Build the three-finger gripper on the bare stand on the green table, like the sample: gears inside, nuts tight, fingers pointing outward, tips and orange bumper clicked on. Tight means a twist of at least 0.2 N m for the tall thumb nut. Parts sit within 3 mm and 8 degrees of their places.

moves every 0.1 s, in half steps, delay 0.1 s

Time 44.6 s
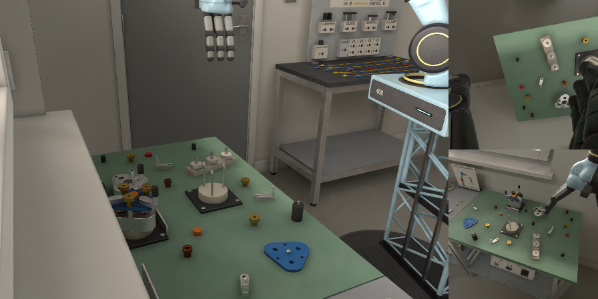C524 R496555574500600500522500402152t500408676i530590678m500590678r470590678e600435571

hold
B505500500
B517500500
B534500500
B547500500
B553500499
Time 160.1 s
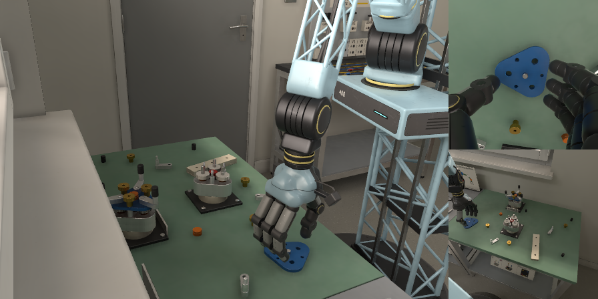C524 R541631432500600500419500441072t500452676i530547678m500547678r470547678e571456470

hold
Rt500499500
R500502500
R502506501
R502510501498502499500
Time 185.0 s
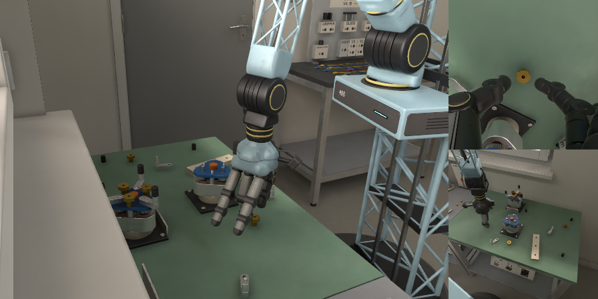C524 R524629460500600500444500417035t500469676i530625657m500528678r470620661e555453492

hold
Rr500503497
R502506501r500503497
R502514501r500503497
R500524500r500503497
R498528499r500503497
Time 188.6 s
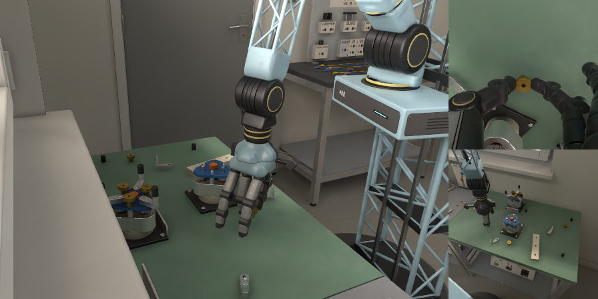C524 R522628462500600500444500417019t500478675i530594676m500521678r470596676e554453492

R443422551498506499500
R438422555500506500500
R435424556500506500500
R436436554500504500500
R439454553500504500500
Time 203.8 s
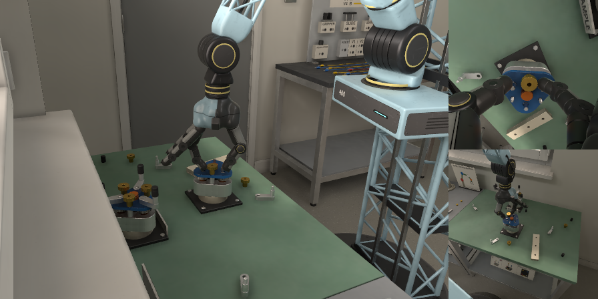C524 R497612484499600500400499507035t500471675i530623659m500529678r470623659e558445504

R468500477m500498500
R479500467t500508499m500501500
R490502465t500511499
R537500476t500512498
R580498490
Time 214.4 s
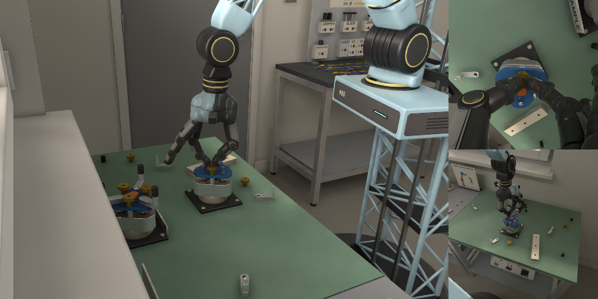C524 R497608484497600500400497508002t500488676i530605672m500513679r470605672e561443505

R503516499501518498500
R503518499498526499500i500499500r500497501
R503518499498536499500i500498501r500499500
R503518499501542498500i500497501r500498501
R503518499501546498500r500496502
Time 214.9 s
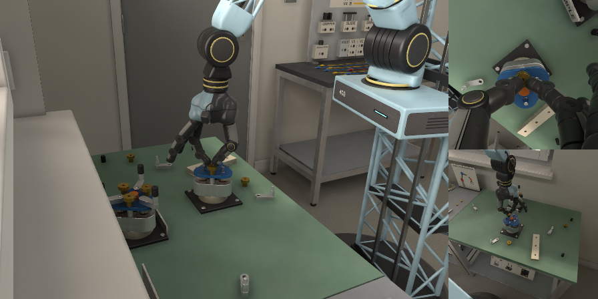C524 R497608484497600500404497529002t500488676i530599675m500513679r470601674e562443503

R503518499501550498500
R503518499499550497500i500498501
R503518499501548498500
R503518499501538498500r500498500
R504518498501528498500
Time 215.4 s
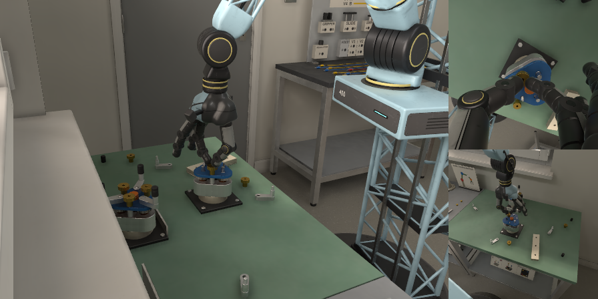C524 R497608484497600502423497564002t500488676i530595676m500513679r470597676e564444497

R503518499498520499500
R498500499500492500500
hold
hold
R500502500
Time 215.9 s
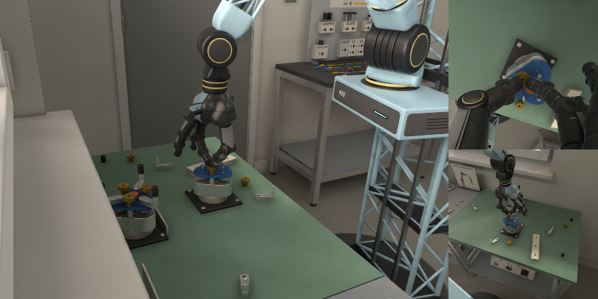C524 R497608484497600502425496566002t500488676i530595676m500513679r470595676e565445495

hold
Rt500523487i500503499m500461476r500502499
R503502499498500499500t500510494i500514492m500478488r500512494
Rt500495499i500523486m500499497r500522487
R503500499t500490500i500519488m500507499r500521487
R504496498t500488501i500516489m500508500r500515489
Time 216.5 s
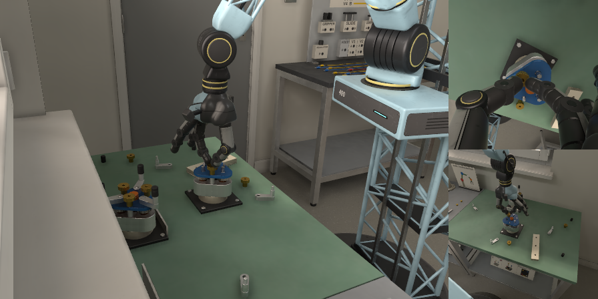C524 R497608484497600502425497566003t500487675i530612667m500513678r470611667e564445496

R503490499t500492501i500510492m500508500r500510492
R499490502m500503500r500507495
hold
R500500500
hold
hold
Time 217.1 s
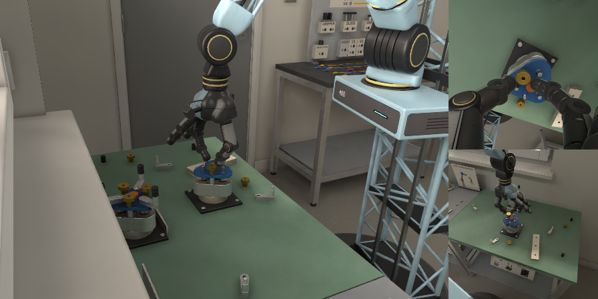C524 R497607483498600502425497566020t500477676i530624657m500521678r470625657e565444496

R493490507498498499500t500496500m500504500
R482480517498496499500t500492500m500507500
R465480535500492500500
R450492548500490500500
R436508561500488500500t500498500
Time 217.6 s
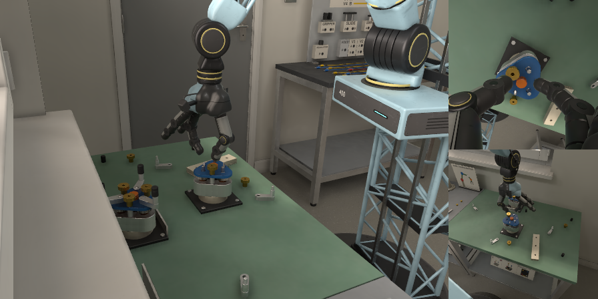C524 R492603488498600501422498563033t500471676i530624657m500527678r470625657e565443499

R429518569498484499500
R430524571498484499500
R427526572500484500500
R427528572500484500500
R425528571500484500500
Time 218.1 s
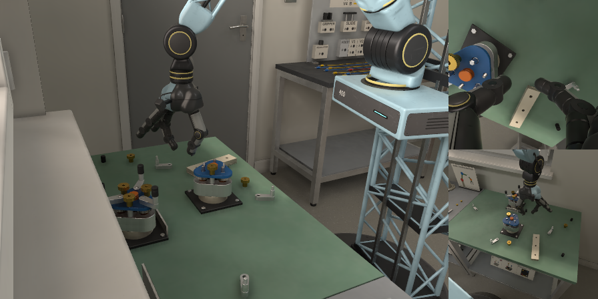C524 R474609506499600500414499551034t500470676i530624657m500528678r470625657e550449509

R427528572500484500500
R428528570499484502500
R428528570499484502500
R427526572499484502500
R427526572500484500500
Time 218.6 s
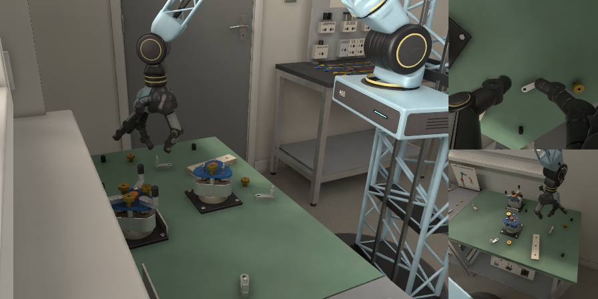C524 R455616524500600500407500538034t500470676i530624657m500528678r470625657e535460520

R427528572500484500500
R427528572499484502500
R429528569499484502500
R436528561499488502500
R446530551499490502500
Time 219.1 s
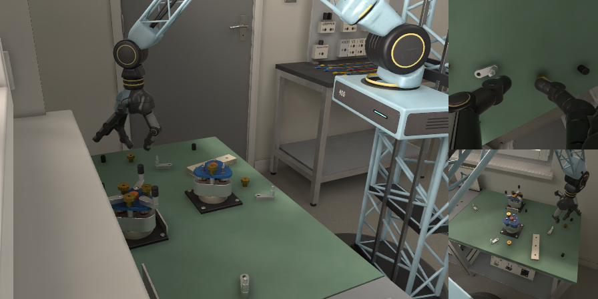C524 R436623542501600499403501524035t500470676i530624657m500528678r470625657e522474533

R467528533502492501500
R481524519
R492516505501498503500
hold
hold
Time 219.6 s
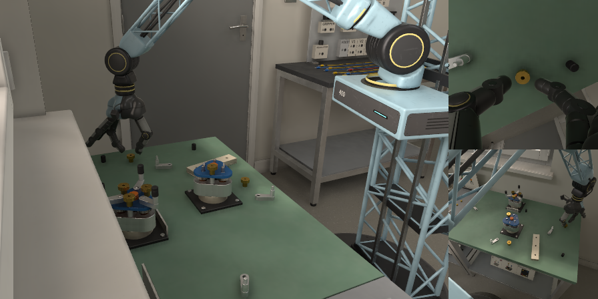C524 R429629549500600500402500519035t500470676i530624657m500528678r470625657e515484538

hold
R503506499
R504512501
R504522501
R500526500
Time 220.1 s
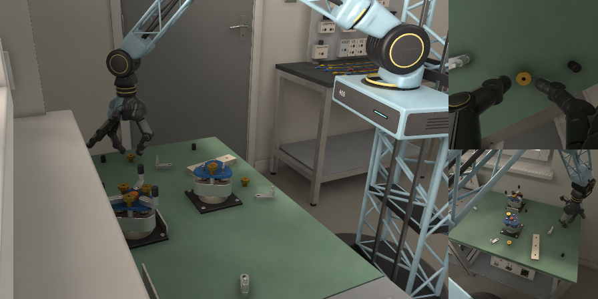C524 R430631549500600500402500519035t500470676i530624657m500528678r470625657e515484539

R500522500
R500512500
hold
hold
hold
Rt500503500m500497500
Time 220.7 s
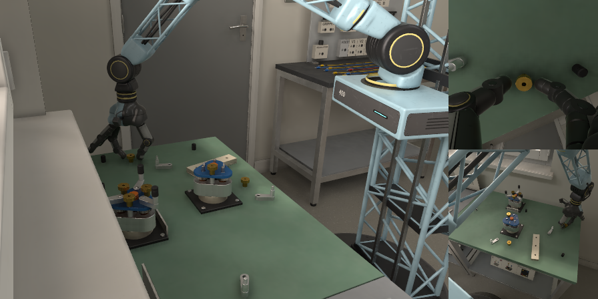C524 R430635549500600500402500519035t500470676i530624657m500528678r470625657e514486539

R499500497t500505500m500496500
hold
Rt500505500m500496500
Rt500505500m500496500
Rt500505500m500496500
Rt500505500m500501500
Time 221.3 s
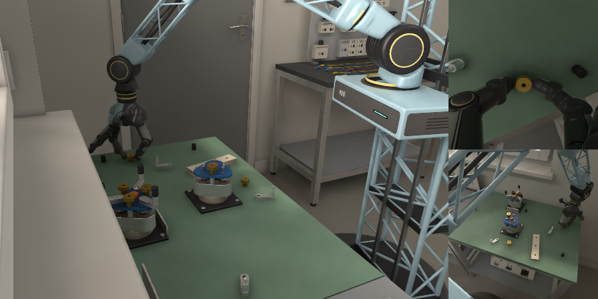C524 R430635548500600500402500519024t500476676i530624657m500523678r470625657e514487539

Rt500504499i500499501m500493498r500498501
Rt500508497i500495504m500485495r500495505
Rt500511495i500493506m500478491r500493506
Ri500493506m500480492r500492506
Rt500513495i500492506m500479492r500492506
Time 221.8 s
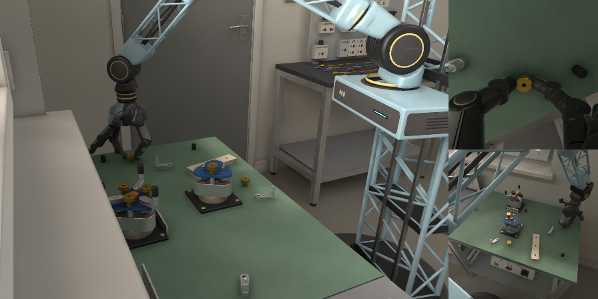C524 R430635548500600500402500519020t500478676i530620661m500521678r470621661e514487539

R500496500i500492506r500492506
R503482499i500492506r500492505
R507468497i500492505r500492505
R520458484r500492505
R537454472i500497502r500492505
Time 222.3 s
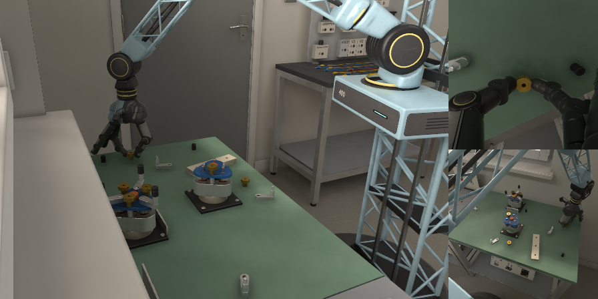C524 R430631548500600500402500519019t500479675i530609669m500521677r470608670e515484538

R559456457i500495502r500492505
R575460446501498498500
R582466439
R584466437500498500500i500495502r500499500
R585468439i500494503r500500499
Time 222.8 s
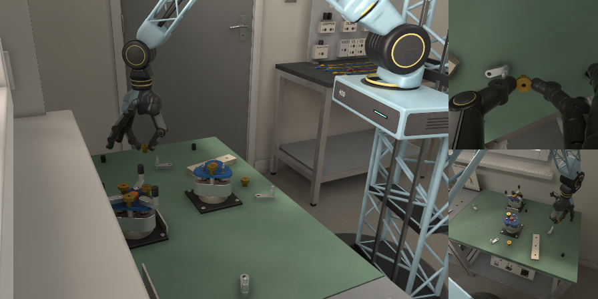C524 R446621537500600500402500519019t500479675i530601673m500521677r470598675e526468532

R585468439499498497500
R585470439499498497500r500498501
R585470439
R585470439
R584470437501498498500
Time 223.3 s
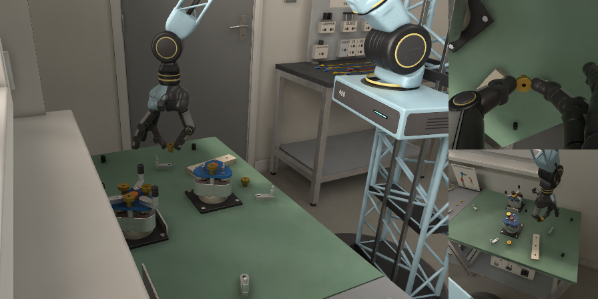C524 R468613521499600500402499517019t500479675i530595676m500521677r470597676e541453523

R585470439
R585470439498498499500
R585472439498498499500
R582474439
R575482444501498498500
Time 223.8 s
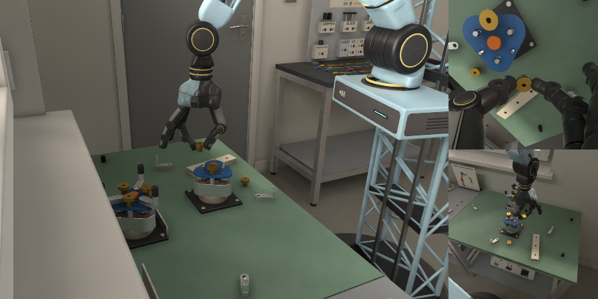C524 R490606505498600499401499516019t500478675i530595676m500521677r470596676e557442516

R563492455
R543506471
R525514483
R510512492
hold
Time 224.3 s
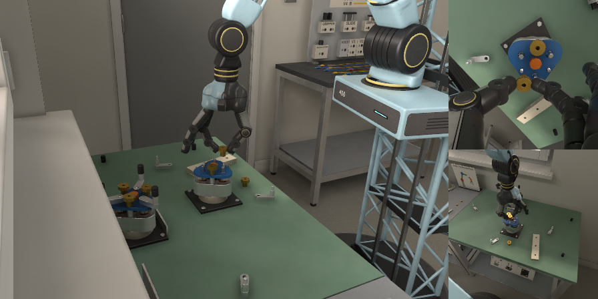C524 R504605495499600500401499515019t500479675i530595676m500521677r470596676e566438511

R500500500
hold
hold
R502504501498500499500
R502508501
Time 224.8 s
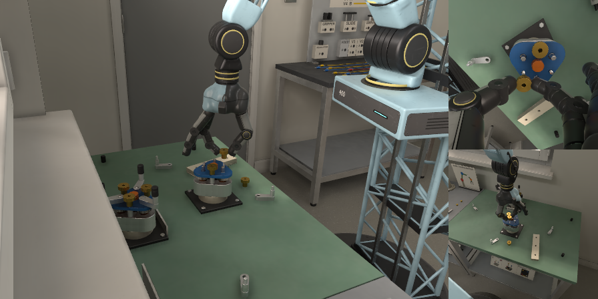C524 R505605495499600500401499515019t500479675i530595676m500521677r470596676e565439511

R500512500
R501512498
R500512500
R499512502
R500512500
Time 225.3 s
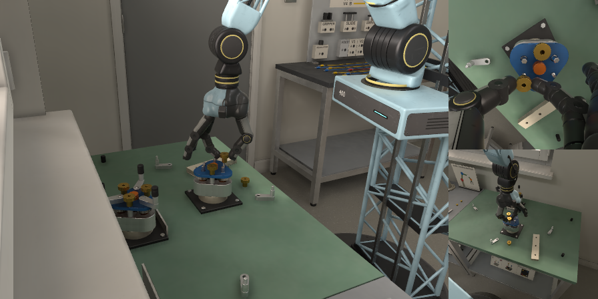C524 R505609495500600499401500515019t500479675i530595676m500521677r470596676e563440511

R500510500
R502510501
hold
R502504501
hold
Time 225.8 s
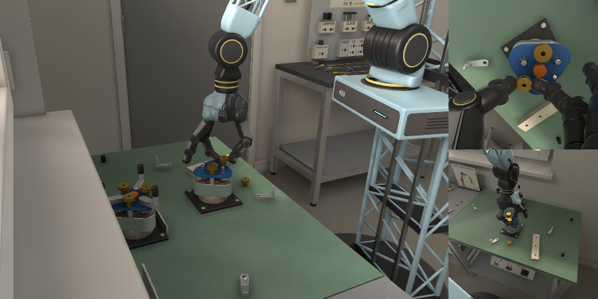C524 R505611495500600499401500515019t500479675i530595676m500521677r470596676e561441510

hold
R502502501500524500500
R502502501500550500500
R502502501500574500500
R502502501500588500500
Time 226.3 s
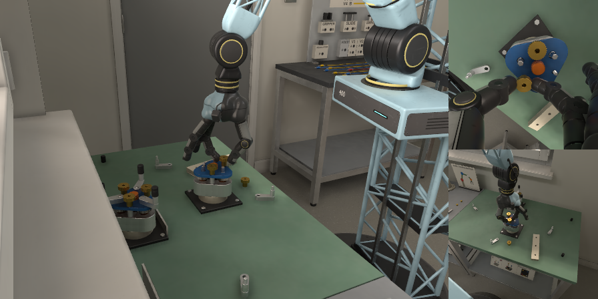C524 R505611495499600499407499537019t500479675i530595676m500521677r470596676e562441508

R502502501500594500500
R502502501501590498500
R503502502501574498500
R503502502500552500500
R503502502500528500500
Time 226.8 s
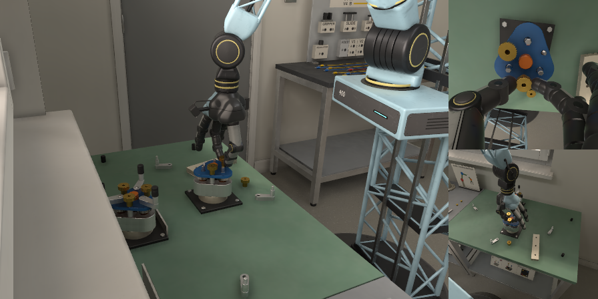C524 R505611494499600500456500590019t500479675i530595676m500521677r470596676e565443499

hold
hold
R500500500
hold
hold
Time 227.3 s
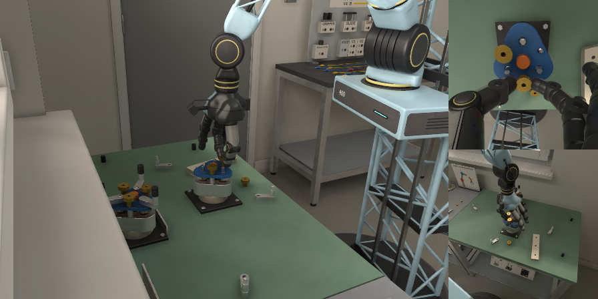C524 R505611494499600500463500593019t500479675i530595676m500521677r470596676e566443497

R502500501
R500500500
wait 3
Rt500512496m500480493r500499500
R502500501t500506498m500490497
R503502502t500499500m500499500r500501500
Rm500501500r500501500
R503502502
Rt500499500m500501500
Rm500501500
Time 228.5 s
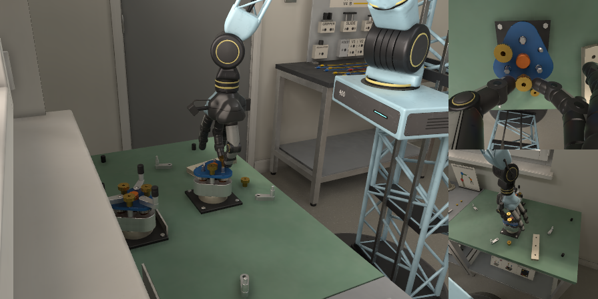C524 R505611495499600500463500593023t500477676i530595676m500523678r470596676e566443497

Rt500496500m500504500
Rm500503500
Ri500502499m500501500r500502499
Rt500498500i500515492m500501500r500515492
R500500500500498500500i500519489r500517490
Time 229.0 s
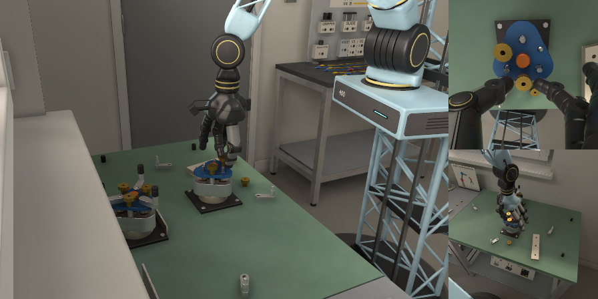C524 R505611495499600500463500593030t500473676i530596676m500526678r470597676e566443497

R500500500500494500500t500499500i500522486r500515491
R500500500500492500500t500499500i500516489r500510493
R500500500498492499500i500511492r500510492
R503500488499492497500r500508494
R510502470i500503497
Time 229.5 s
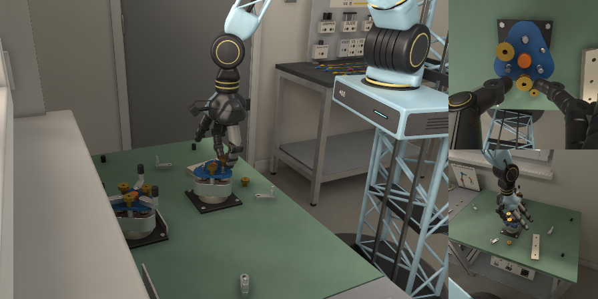C524 R505611495500600499458500591032t500472676i530622659m500527678r470618663e565443498

R518502469i500502498r500505496
R525502483m500495499r500504496
R533502497m500488498
R537502505m500483497r500502498
R515502531m500482497r500503497
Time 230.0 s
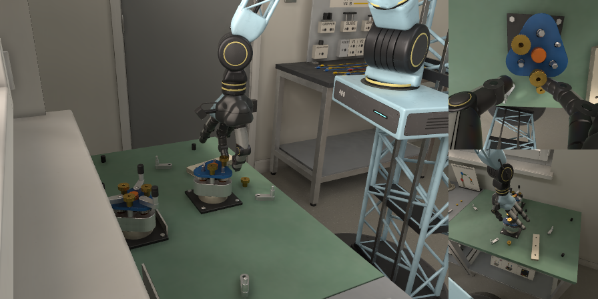C524 R511611491500600500457500590042t500472676i530625657m500537680r470621660e568442496

R485500571m500485497r500503497
R464500570m500498500r500505496
R463500528m500504501r500503497
R469500489m500506501r500504496
R468500477m500504501
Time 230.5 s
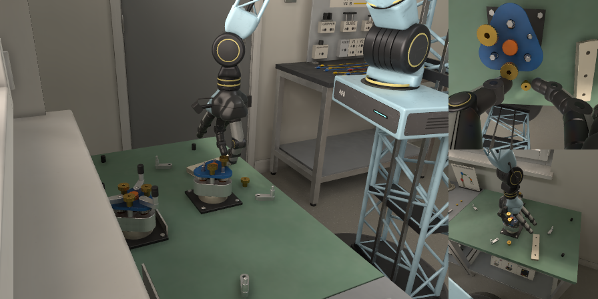C524 R507611501501600500457501590030t500470676i530625657m500523677r470623658e564442502

R477500461501502503500r500501499
R503502440t500507499
R530500446t500508498
R537498472t500503499
R537502495t500501500m500491498
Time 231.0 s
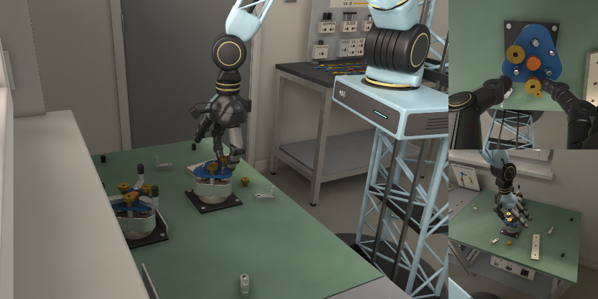C524 R507611491500600500457500590043t500472676i530625657m500538680r470625657e566443496

R537502505t500499500m500485497
R518500531m500483497
R486500570m500485497
R463500571m500497499
R462500530m500503501
